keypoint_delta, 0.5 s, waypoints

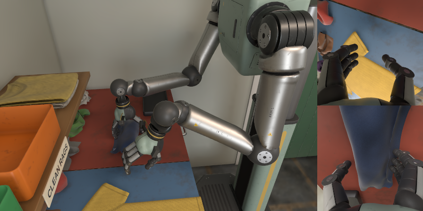R -154 689 846, 8 100 0, -100 8 -4, 99, tips 0 -57 145, 23 61 146, 0 60 146, -23 58 146. L -86 608 564, -42 91 -2, 85 40 33, 59, tips 0 39 145, 23 -37 147, 0 -37 146, -23 -38 147. Base. Camera 1511, -1 54 84, 100 3 0

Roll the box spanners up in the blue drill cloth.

R500503500495500499509501500t500500500i500492501m500494500r500498500 L500501500504502502497498499t500500500i500500500m500500500r500500500 B499500500
